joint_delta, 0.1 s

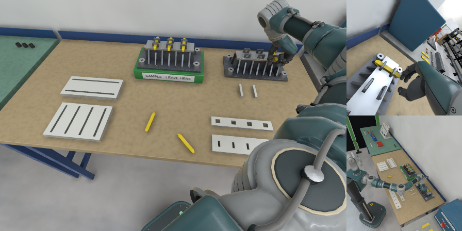R joints 84 86 -91 65 57 -96 110, 331 -734 91, -1 0 -100, -66 -75 1, 19, tips 15 30 124, 24 63 125, 7 64 125, -10 40 66, -21 39 60. Torso joints 680. Base. Head -35 56. Camera 110 -47 540, 46 -32 -83, -57 -82 0

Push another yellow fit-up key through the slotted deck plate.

R509503510505491485492501t500499500i500500500m500500500r500500499l500500500 B500500500
